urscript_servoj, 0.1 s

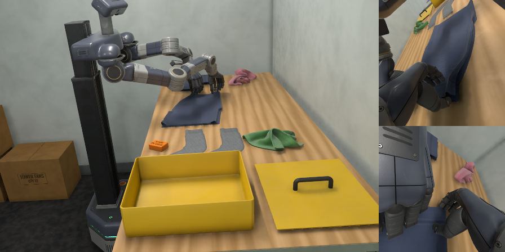R joints -15 76 -67 42 74 -59 -17, 562 208 40, 0 0 -100, 38 92 0, 42, tips 15 18 124, 21 75 125, 4 75 125, -12 76 121, -28 78 109. L joints -27 98 108 101 -70 -102 -142, 439 214 41, 1 -4 -100, -37 93 -5, 41, tips 15 -19 124, 21 -75 125, 4 -75 126, -13 -76 122, -28 -78 109. Torso joints 476. Base. Camera 483 -1810 639, -4 93 -38, 100 1 -8
servoj([-0.2637, 1.3302, -1.1637, 0.7272, 1.2875, -1.0259, -0.3023]) # right
rq_move(144) # right
set_thumb([0.015, 0.018, 0.124]) # right
set_index([0.021, 0.075, 0.125]) # right
set_middle([0.004, 0.075, 0.125]) # right
set_ring([-0.012, 0.076, 0.121]) # right
set_little([-0.028, 0.078, 0.109]) # right
servoj([-0.4742, 1.7053, 1.8817, 1.7613, -1.2173, -1.7879, -2.4734]) # left
rq_move(145) # left
set_thumb([0.015, -0.019, 0.124]) # left
set_index([0.021, -0.075, 0.125]) # left
set_middle([0.004, -0.075, 0.126]) # left
set_ring([-0.013, -0.076, 0.122]) # left
set_little([-0.028, -0.078, 0.109]) # left
set_torso([0.476])
set_base([0.000, 0.000, 0.0000])

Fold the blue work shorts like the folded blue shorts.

servoj([-0.2547, 1.3067, -1.1687, 0.7380, 1.2786, -1.0093, -0.3047]) # right
rq_move(143) # right
set_thumb([0.015, 0.019, 0.125]) # right
servoj([-0.4630, 1.6864, 1.9138, 1.7507, -1.1933, -1.7691, -2.4904]) # left
rq_move(146) # left
set_thumb([0.015, -0.020, 0.124]) # left
set_ring([-0.013, -0.075, 0.122]) # left
set_little([-0.028, -0.077, 0.109]) # left
